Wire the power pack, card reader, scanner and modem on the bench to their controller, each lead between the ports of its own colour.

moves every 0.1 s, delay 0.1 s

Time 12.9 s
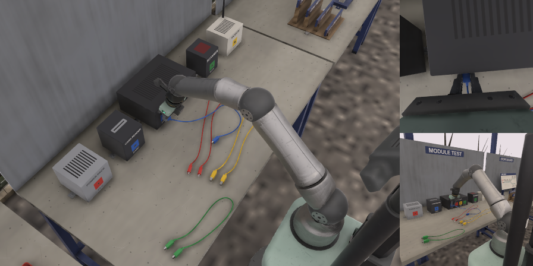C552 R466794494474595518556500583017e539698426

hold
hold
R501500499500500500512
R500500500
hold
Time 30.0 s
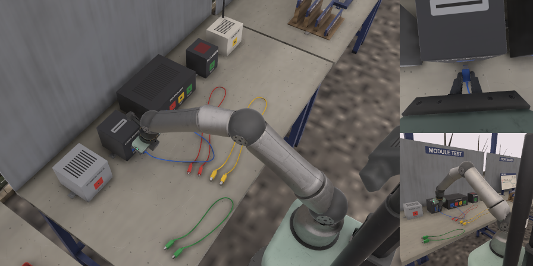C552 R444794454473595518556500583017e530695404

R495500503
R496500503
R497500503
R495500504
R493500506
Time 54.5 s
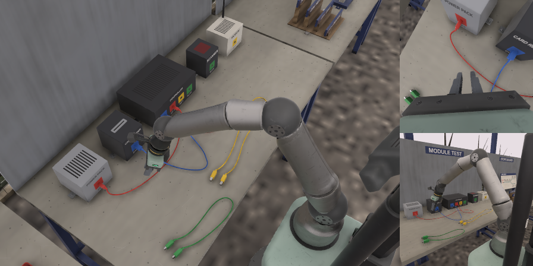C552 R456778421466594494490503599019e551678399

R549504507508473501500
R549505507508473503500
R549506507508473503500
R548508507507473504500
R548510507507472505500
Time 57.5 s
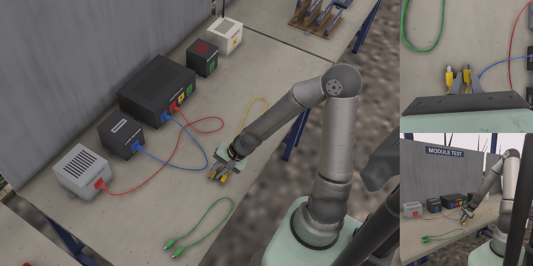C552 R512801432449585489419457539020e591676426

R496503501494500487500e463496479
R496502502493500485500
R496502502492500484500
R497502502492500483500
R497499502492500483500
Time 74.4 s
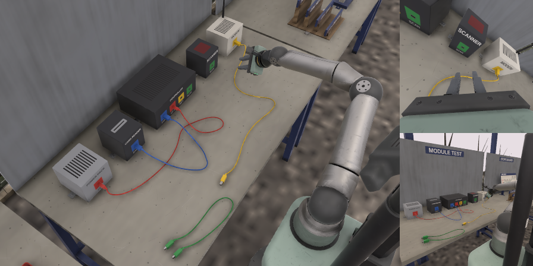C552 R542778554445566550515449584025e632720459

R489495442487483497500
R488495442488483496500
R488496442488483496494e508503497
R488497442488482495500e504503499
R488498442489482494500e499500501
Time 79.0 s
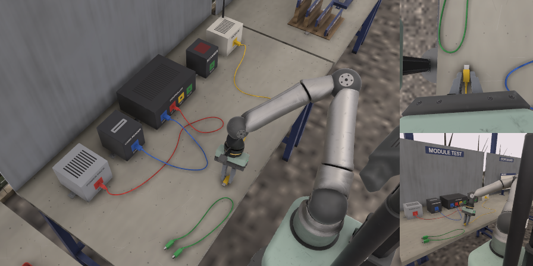C552 R524802426487595471410501544019e613713462

R500500500
R500499499500500500494
R500500500
hold
hold
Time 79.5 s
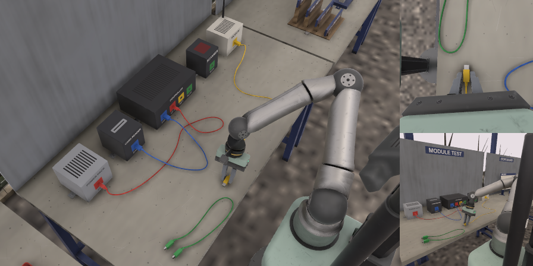C552 R524802426486595471410501544019e614712461

hold
hold
hold
R500503500
R500505500
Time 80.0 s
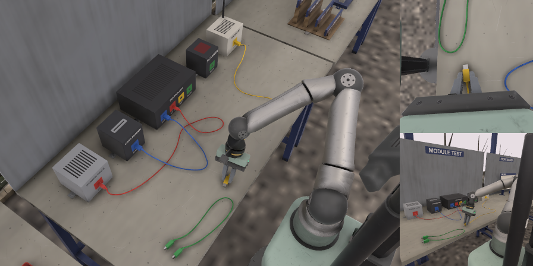C552 R524802426486595471410501544016e614712461

R500508500
R500509499501500500490
R500508499
hold
hold
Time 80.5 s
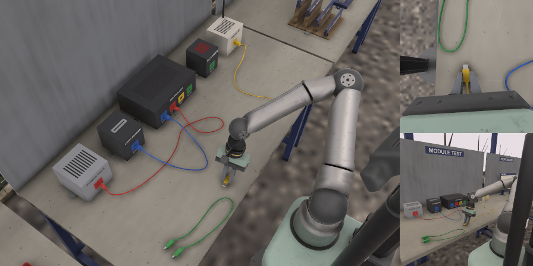C552 R524803426486595471410500544015e614713461

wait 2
R499501499
R499495501501501500500
R498483507500503500500
R496473516500506500500e510494494
R492471526500513500500
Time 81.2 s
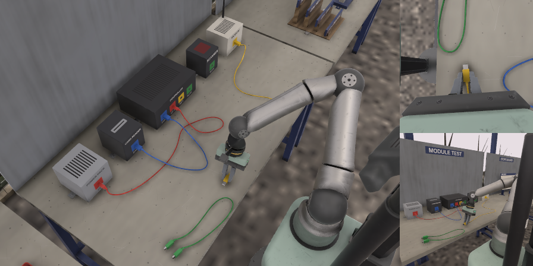C552 R524799427485595472411500545015e615711460

R490474535499520500500
R489480541499524500500
R488485544500526500500
R486489545500527500500
R486492546500527501500e493491496
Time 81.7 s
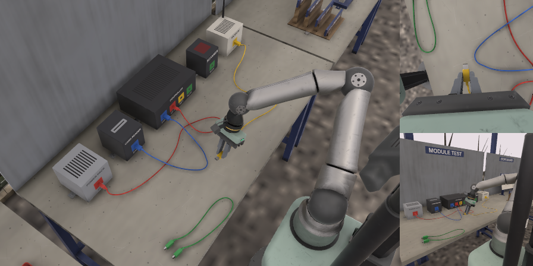C552 R518787446476595478434501575015e619705455

R486495546501526501500e490493498
R485496545501526500500e485493499
R485498545500526500500
R485500546500526500500
R484502546501526500500
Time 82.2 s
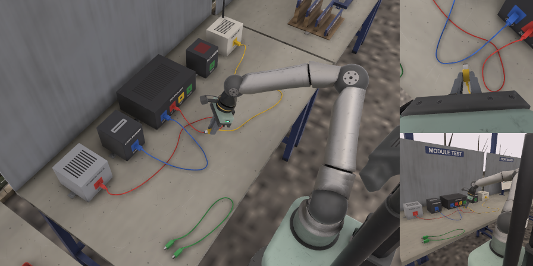C552 R509784471468594492478501598015e612701454

R483503545501526501500
R483505544501526501500
R482507544501526500500e469505506
R480509543501525500500
R480511540500524500500
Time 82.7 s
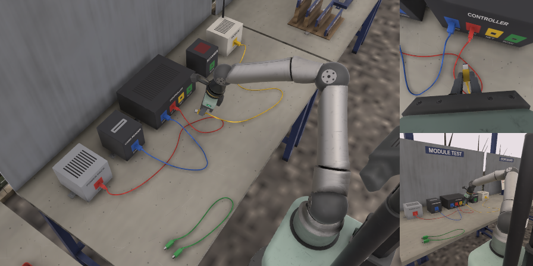C552 R500786496468594509528500596015e597701456

R481513534500519500500
R482514527501512500500
R487512518501506500500
R491508509
R496504504
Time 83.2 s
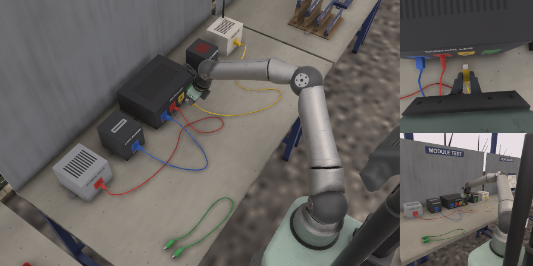C552 R490792513472594518555500583015e581709460

R498502501500500500500
hold
hold
R498500503
R496500506
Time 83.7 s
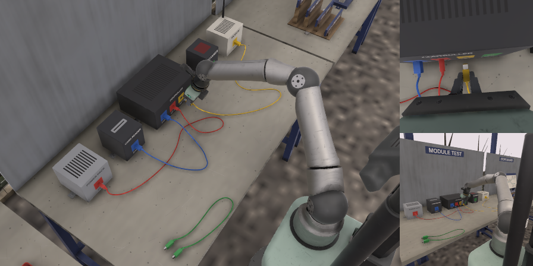C552 R488793514472594519555500583015e579710460

R494500506500501500500
R494500504
R495500503
R496500503
R496500503
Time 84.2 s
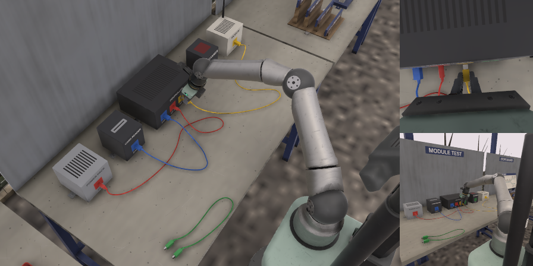C552 R486793517472594519556500583015e577712461

R495500502
R494500503501500501500e498506503
R493500504
R492500504
R491500505
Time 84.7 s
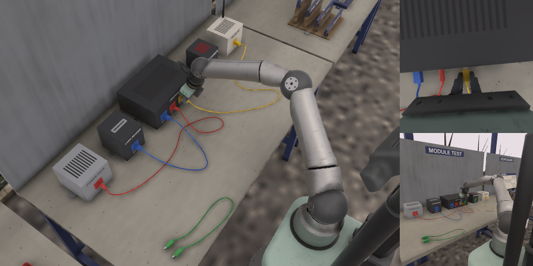C552 R484793518472594519556500583015e575715462

R489500506
R488500506502499503500
R489501506
hold
R491500504
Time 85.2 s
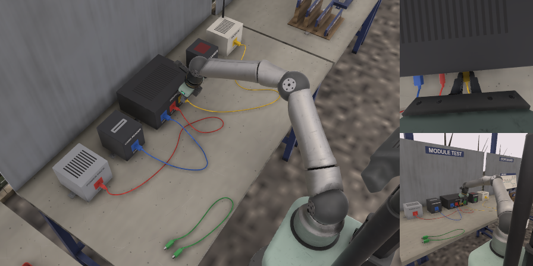C552 R483793519473594518556500583015e573716462

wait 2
R494500503501500502500
R497500501
R500500500501500501500
R501500500
R502500499500500500500
hold
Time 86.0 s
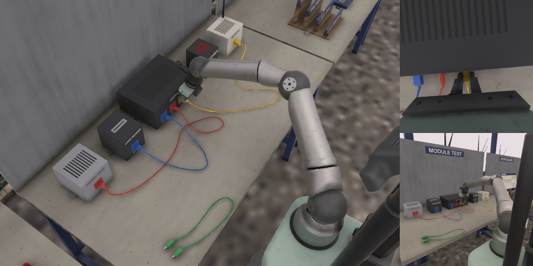C552 R483793519472594519556500583015e574715462

hold
R501500499500500500512
R500500499
hold
hold
hold
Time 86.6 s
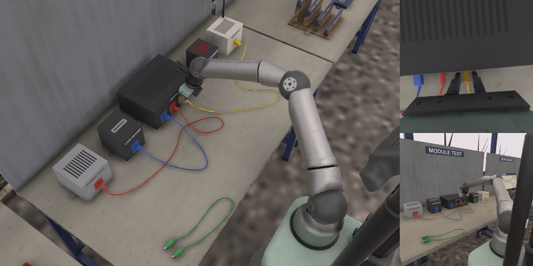C552 R483793518472594519556500583027e574715462

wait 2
R501495499
R502489496
R503481487
R503475477500498500500
R502474463501495499500
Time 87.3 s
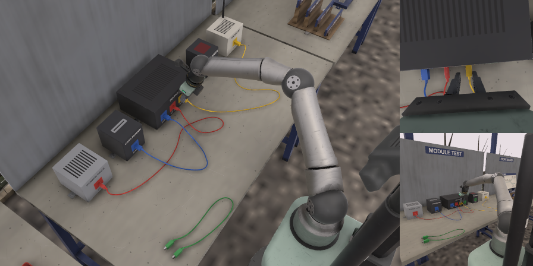C552 R484787514472594519556500583027e576711460

R501477452502491499500e514470481
R498481445502487499500e514473481
R498486444502485498500e511475481
R497490442503483498500e508477481
R497493441503483498493e507480481
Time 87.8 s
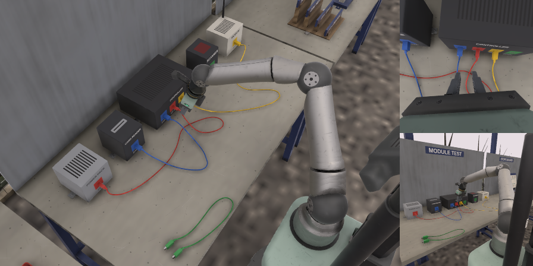C552 R484776487470594517536495593027e583695450

R496495441503483499500e505483482
R495497442503483499500e503484483
R496498441503483499500e501485483
R495500440503483499500e499487484
R495501440503483500500
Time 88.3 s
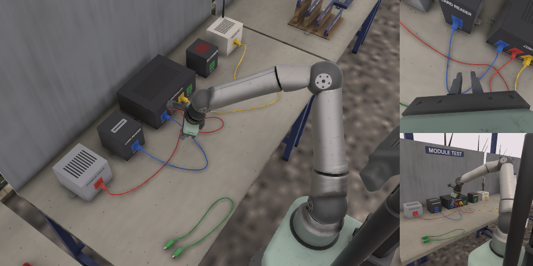C552 R483774454467593513504488599020e585685439

R495502441503484500500
R495503442503484500500
R495505442503483500500e491494488
R495506441503483500500e489496490
R494506441503483501500
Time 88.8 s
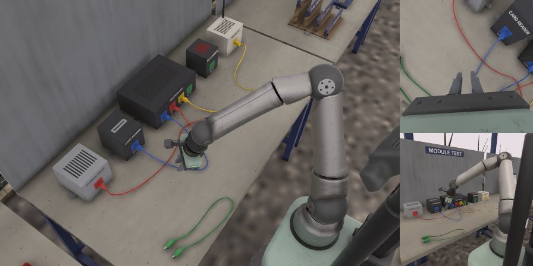C552 R481776421463593508473481594020e582679430

R494507442503483501500
R495509442503483501500
R495510442503484502500e477498487
R494511442502484502500e475501487
R494515444502484502500e472502485
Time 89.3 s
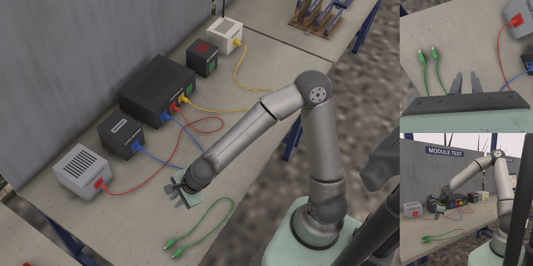C552 R479780392459591503448475582020e572677421

R495517447502486502500
R496518455501490501500
R497518466501495500500
R498515480500498500500
R499511491
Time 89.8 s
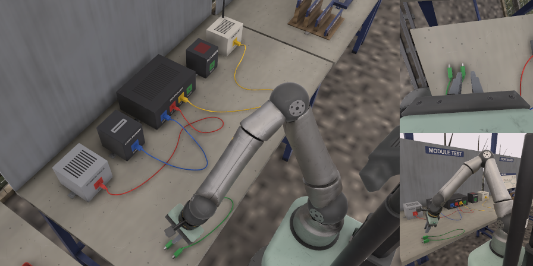C552 R477790365458590497432471568020e556679412

R500506498
R500502499
hold
hold
R500506501505500504500e497497488
R500512500509500508500e492497478
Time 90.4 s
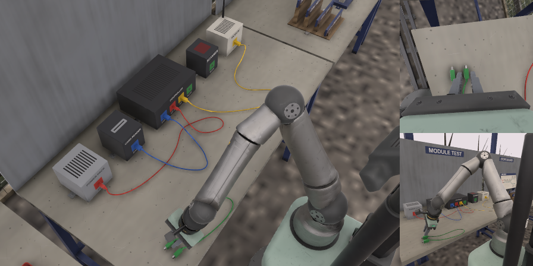C552 R477793363458590496432471568020e553680410

R500513498510499510500e488500480
R500512500509499509500e484505489
R500510500505500506500e486507496
R499508499
R500506500
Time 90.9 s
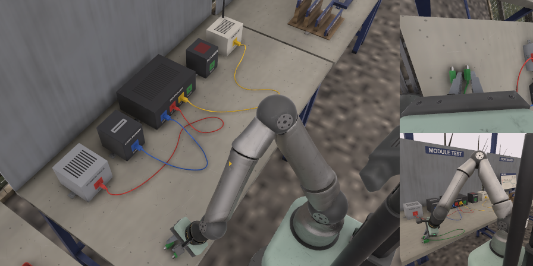C552 R476799363444583508437452561020e547681403

R500503500
R498502502501500500500
R496502505
R494502506497500497500
R495503506493500492500
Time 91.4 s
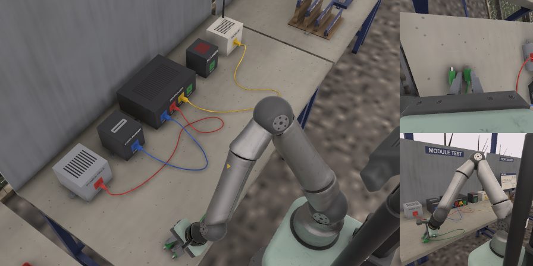C552 R476800364443582509438450561020e545682403

R496504505489500489500
R496504504486500487500
R495503504486500487500e498516536
R496503503486500487500
R497501503486500487500
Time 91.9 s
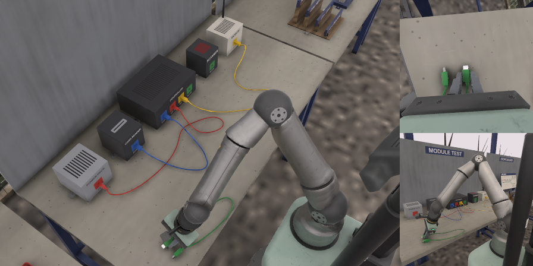C552 R473802367459591495431473568020e546685413

R498498502487500489500
R499498501492499493500
hold
hold
R500500500500501500495
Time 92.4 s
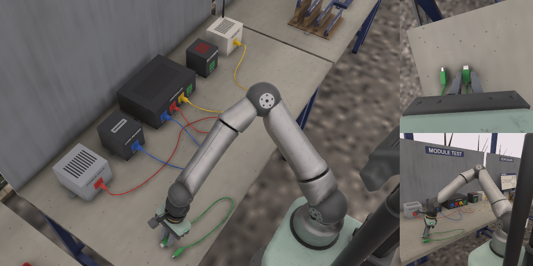C552 R472802368477594476428500570020e544698431

hold
hold
hold
hold
hold
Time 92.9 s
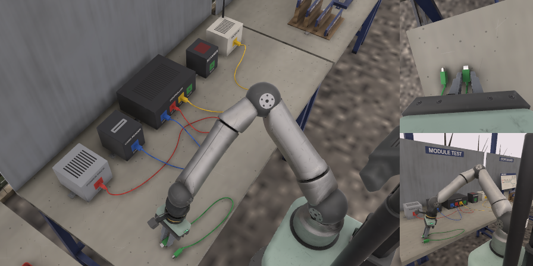C552 R472802368477594476429500570019e544698431

R500501500
R500503500
R500505500
R500507500
R500507500
hold
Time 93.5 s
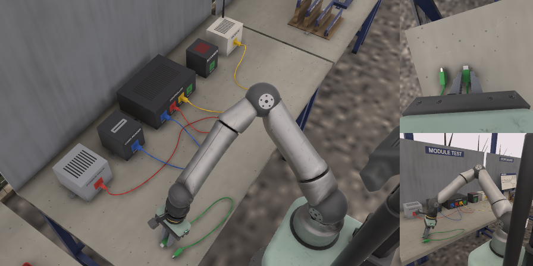C552 R472803368476594476429500570018e543698431

R501506500501499500491
R501506500501499499491
R501506500500500499491
hold
hold
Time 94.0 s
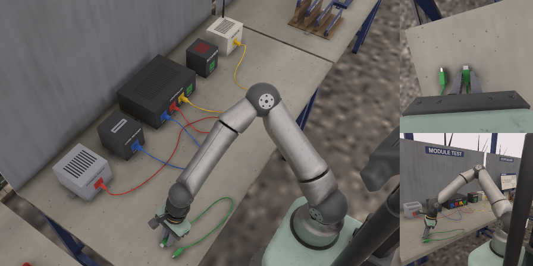C552 R472803368476594476429500570017e543698431

hold
R501500500
R501493502
R503480510
R506470520500503500500
